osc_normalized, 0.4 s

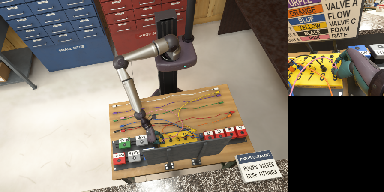R 590 -150 86, 19 67 -72, 97 -25 2, 4, tips 15 33 124, 16 60 125, 7 45 64, -10 43 57, -21 41 52. Base. Camera 1012 -174 1408, -51 -4 -86, 12 99 -12

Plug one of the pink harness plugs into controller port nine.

[0.002, 0.001, -0.005, 0.000, 0.000, 0.000, 1.00, 0.006, 0.016, -0.005, 0.002, -0.019, -0.004, 0.000, 0.000, 0.000, 0.000, 0.000, 0.000, 0.000, 0.000, 0.000, 0.000, 0.000, 0.000]
